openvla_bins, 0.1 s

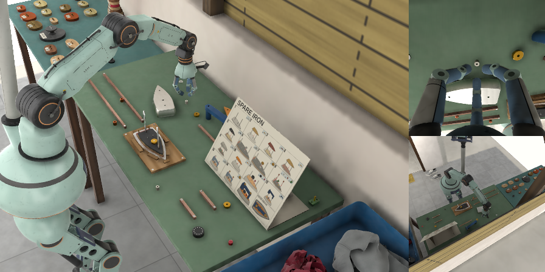R -78 -194 2114, 0 78 63, -25 61 -75, 24, tips 0 -20 147, 17 10 146, -17 10 147. Base. Camera 1246, 0 -78 -63

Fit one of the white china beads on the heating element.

128 132 131 128 128 128 42 128 128 128 128 128 128 128 128 128 128 128 128
